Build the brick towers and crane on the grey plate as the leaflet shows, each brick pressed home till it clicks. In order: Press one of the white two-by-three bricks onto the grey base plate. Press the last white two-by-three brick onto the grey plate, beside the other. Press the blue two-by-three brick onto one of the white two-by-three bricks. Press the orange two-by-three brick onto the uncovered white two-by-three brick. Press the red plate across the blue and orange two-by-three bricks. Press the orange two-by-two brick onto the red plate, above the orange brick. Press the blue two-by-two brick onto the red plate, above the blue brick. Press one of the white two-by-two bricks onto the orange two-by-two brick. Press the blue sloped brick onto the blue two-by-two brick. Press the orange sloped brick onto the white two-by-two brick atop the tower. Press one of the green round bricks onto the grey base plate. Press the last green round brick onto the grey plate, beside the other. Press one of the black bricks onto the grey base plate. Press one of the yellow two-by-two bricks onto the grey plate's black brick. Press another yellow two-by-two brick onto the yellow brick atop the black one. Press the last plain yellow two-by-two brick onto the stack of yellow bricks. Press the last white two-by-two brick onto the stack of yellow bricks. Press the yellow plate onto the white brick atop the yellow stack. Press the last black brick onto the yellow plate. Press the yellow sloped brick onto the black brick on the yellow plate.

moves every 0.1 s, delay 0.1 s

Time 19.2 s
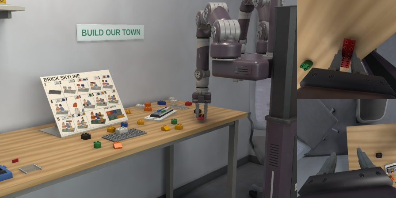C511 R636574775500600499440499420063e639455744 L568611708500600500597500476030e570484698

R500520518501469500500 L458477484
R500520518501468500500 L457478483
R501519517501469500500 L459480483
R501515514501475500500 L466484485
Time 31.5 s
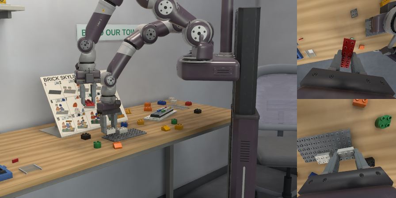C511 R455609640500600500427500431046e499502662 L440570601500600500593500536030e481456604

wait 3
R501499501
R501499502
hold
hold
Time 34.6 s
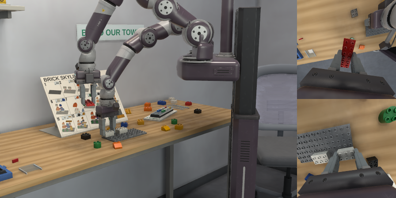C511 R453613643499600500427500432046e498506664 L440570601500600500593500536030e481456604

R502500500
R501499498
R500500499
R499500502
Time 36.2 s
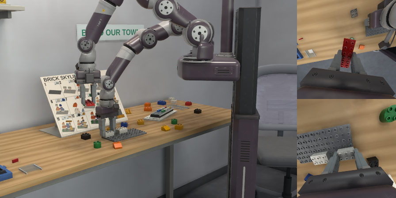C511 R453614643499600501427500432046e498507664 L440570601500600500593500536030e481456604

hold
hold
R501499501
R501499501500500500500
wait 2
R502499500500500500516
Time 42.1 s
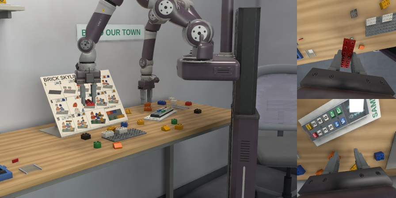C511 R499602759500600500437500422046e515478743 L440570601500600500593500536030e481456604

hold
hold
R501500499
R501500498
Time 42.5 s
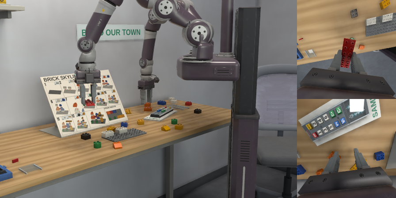C511 R499602758500600500437500422046e515478743 L440570601500600500593500536030e481456604

hold
hold
R504499510500499500500
R508500521
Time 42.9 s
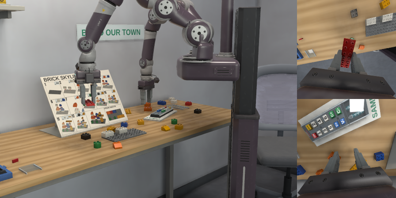C511 R499602758500600500437500422046e515478743 L440570601500600500593500536030e481456604

R511500526500499500500
R511500526
R510500525
R510500524500499500500
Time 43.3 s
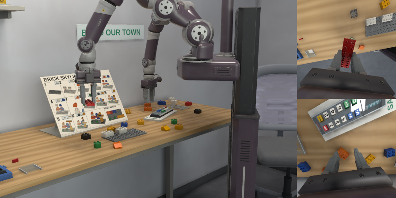C511 R504602770500600500438500422046e520480749 L440570601500600500593500536030e481456604

R511500525
R511500525501499500500
R510500525501499500500
R510500525
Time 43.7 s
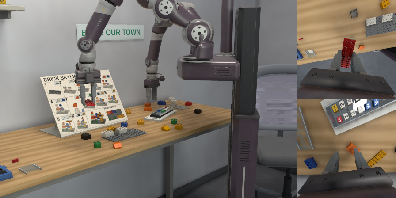C511 R508603781500600500439500420046e524482755 L440570601500600500593500536030e481456604

R510500524500499500500
R510500524
R511500524501499500500
R511500525
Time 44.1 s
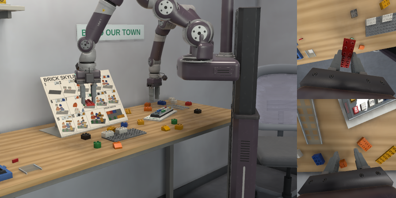C511 R512603792500600499440499420046e529485760 L440570601500600500593500536030e481456604

R510500525
R510500524
R510500524501499500500
R510500524
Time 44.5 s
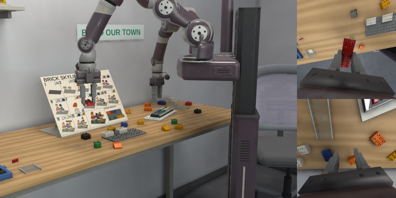C511 R517604803500600500441500419046e533489765 L440570601500600500593500536030e481456604

R511499524500499500500
R510499524
R510500524
R510500523501499500500
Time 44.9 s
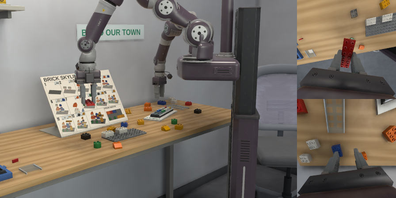C511 R521604814500600499442499418046e537495769 L440570601500600500593500536030e481456604

R508500520
R506499515
R504499507
hold
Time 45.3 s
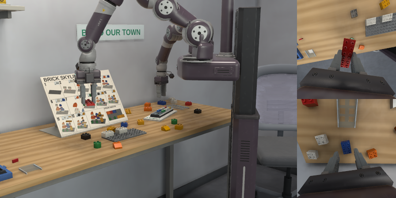C511 R524604822500600500443500418046e540501772 L440570601500600500593500536030e481456604

hold
hold
hold
hold
R501505498
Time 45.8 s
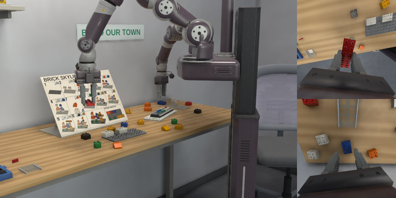C511 R524604822500600500443500418046e540502772 L440570601500600500593500536030e481456604

R502512496
R502515496500499500500
R501516498
R501515499
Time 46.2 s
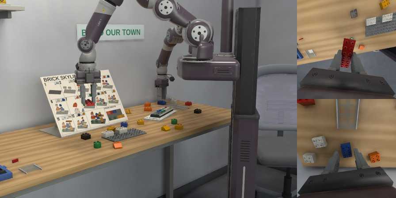C511 R525610821500600500443500418046e541506772 L440570601500600500593500536030e481456604

R501513499
R501509499
R500505499
R500502498
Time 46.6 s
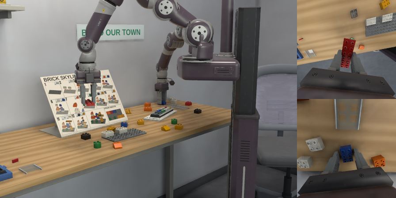C511 R525615821500600500444500417046e541512772 L440570601500600500593500536030e481456604

hold
R501499499
R501499499500500500460
R501499499500500500460
R501498499500500500460
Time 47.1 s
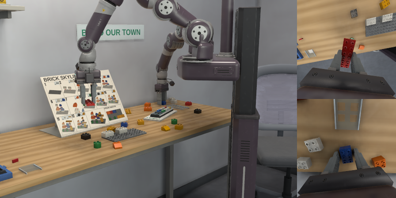C511 R525616821500600500444500417046e541513772 L440570601500600500593500536030e481456604

hold
hold
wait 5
R500489498
R500480497
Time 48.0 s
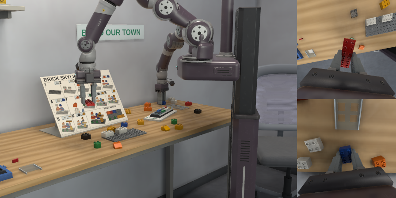C511 R525616821500600500444500417031e541513772 L440570601500600500593500536030e481456604

R497473488500497500500
R493471476500493500500
R489477463500491500500
R486487453499491500500
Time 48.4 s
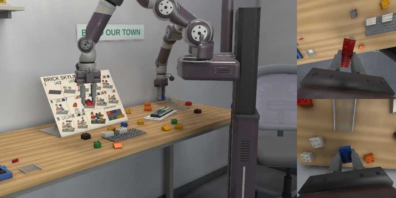C511 R523606816500600501448501415031e539498770 L440570601500600500593500536030e481456604

R485494449499490500500
R484497448499489500500
R484499448499489500500
R485499448499489500500
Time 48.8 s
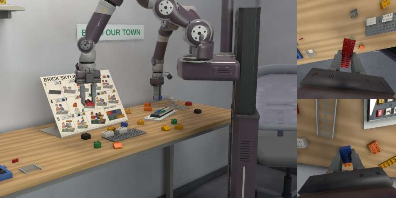C511 R516603795500600501461501408031e532486763 L440570601500600500593500536030e481456604

R484498448499488500500
R484498448499487500500
R484498448500487500500
R484498448500488500500
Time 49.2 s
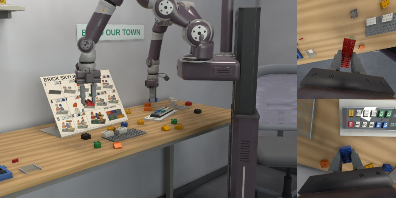C511 R508603773501600500478500402031e523480752 L440570601500600500593500536030e481456604

R484498448499488500500
R484499448499487501500
R484499448499487501500
R484498449499487500500
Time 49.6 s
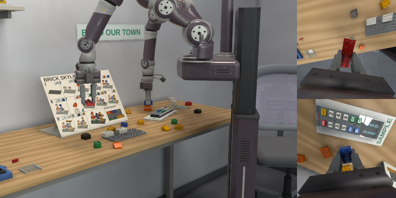C511 R501602751500600501497501400031e514477739 L440570601500600500593500536030e481456604

R484498448499487500500
R484499448499487500500
R484499448500487500500
R484499448500487500500
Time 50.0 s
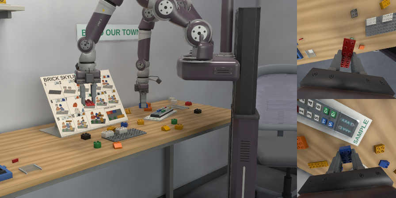C511 R493602729501600500516500401031e506476723 L440570601500600500593500536030e481456604

R484498448499487500500
R484498448499487500500
R484499448499488501500
R484499448499488501500
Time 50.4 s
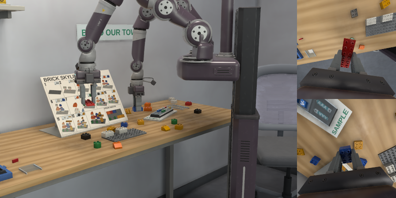C511 R486601707501600501535501406031e501476704 L440570601500600500593500536030e481456604

R485499448499488500500
R484498448499489500500
R484499448499489500500
R484499449499489500500
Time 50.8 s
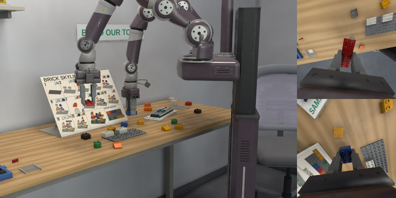C511 R478601685501600501550501414031e500477687 L440570601500600500593500536030e481456604

R485499451499490500500
R486500453499491500500
R488504461499492500500
R491509471499494500500
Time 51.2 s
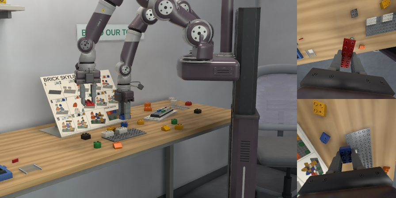C511 R471601664501600501563501422031e501481674 L440570601500600500593500536030e481456604

R495513484499496501500
R499513495499498501500
R501508500
hold
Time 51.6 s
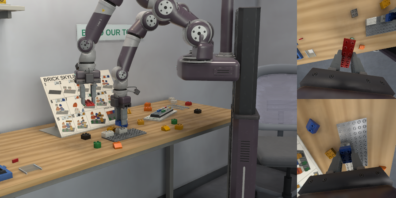C511 R468605656501600501568500426031e500488669 L440570601500600500593500536030e481456604

hold
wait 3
R501500502
hold
hold
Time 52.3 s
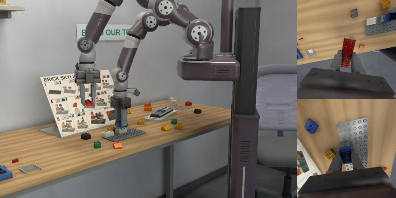C511 R468607656501600501568500427031e500489669 L440570601500600500593500536030e481456604

hold
R502501501
R503503502
R502503501
R500502500
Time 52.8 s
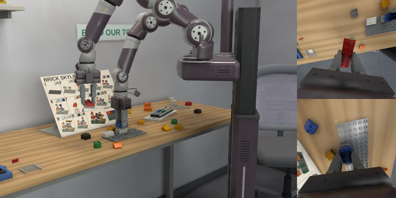C511 R468607657501600501568500427031e500489669 L440570601500600500593500536030e481456604

R500502500
R500503500
R500504500
R501505501
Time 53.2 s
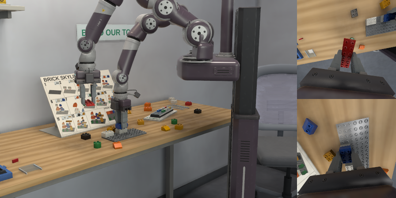C511 R468609656501600501568500427031e499491669 L440570601500600500593500536030e481456604

R502507501
R502509501501500499500
R502507501
R502504501
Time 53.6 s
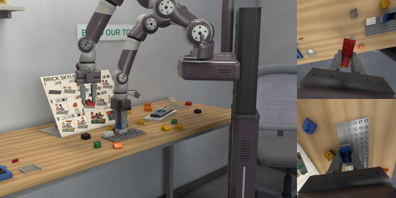C511 R468609656500600500568500427031e499491669 L440570601500600500593500536030e481456604

hold
hold
hold
hold
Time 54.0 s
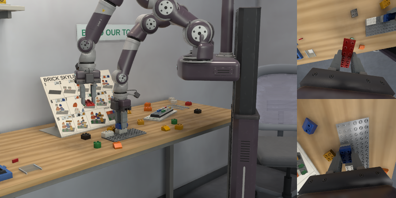C511 R468609656501600501568500427031e499491669 L440570601500600500593500536030e481456604

R501501501
R501499501
R500499501
R500500501
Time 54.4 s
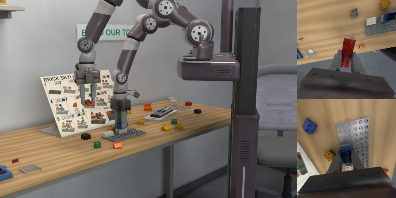C511 R468609656501600501568500427031e499491669 L440571601500600500593500536030e481456604

R503500501
R504499500
R502499499
R499499499
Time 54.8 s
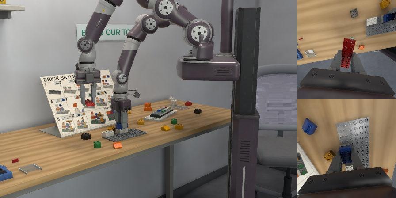C511 R469609656501600501568500427031e499491669 L440570601500600500593500536030e481456604

R499499501
R500500502
R501501502
R502503501
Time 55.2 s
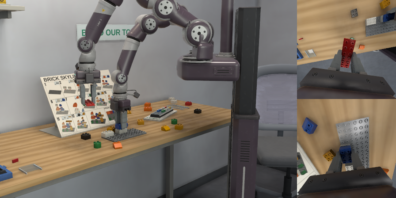C511 R468609656501600501568500427031e499491669 L440570601500600500593500536030e481456604

R502505501
R502506501
R502508501500500500500
R502508501
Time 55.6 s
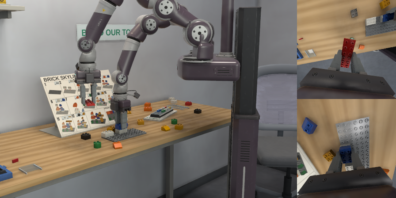C511 R468610656501600501568500427031e499492669 L440570601500600500593500536030e481456604

R502504501
R502501501
R502500501
hold
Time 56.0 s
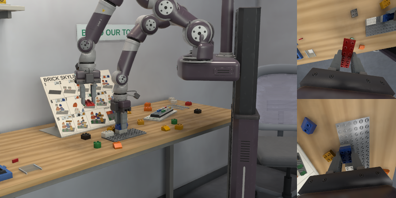C511 R468610656501600501568500427031e499492669 L440570601500600500593500536030e481456604

hold
R502500501500500500516
hold
hold
hold
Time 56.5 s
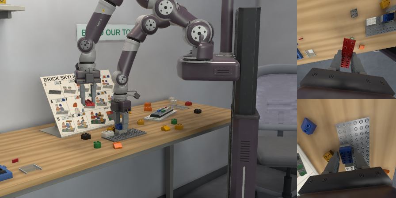C511 R468610656501600501568500427047e499492669 L440570601500600500593500536030e481456604

R501497500
R501489500
R501481503
R504475513500502500500
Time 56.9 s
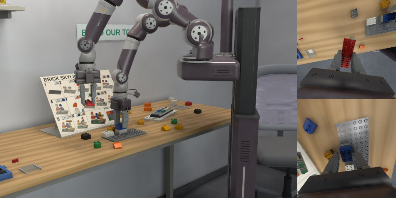C511 R468607656501600501568500427047e500490669 L440570601500600500593500536030e481456604

R507474525500504500500
R510482539500506500500
R513493550500508500500
R514500554500509500500
